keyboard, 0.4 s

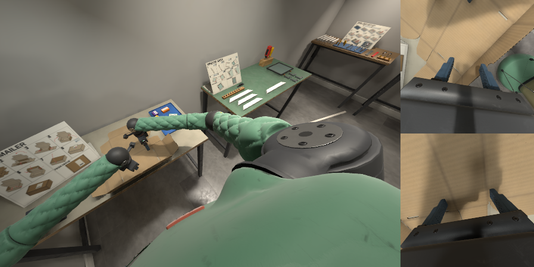R -403 829 548, 0 100 0, -59 0 81, 99. L -391 718 329, -18 95 26, 86 28 -43, 60. Base. Camera 844, 0 79 62, 100 -1 0

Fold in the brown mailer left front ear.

R> x1 L> a25 f7 s73 i7 q30 l8 x48
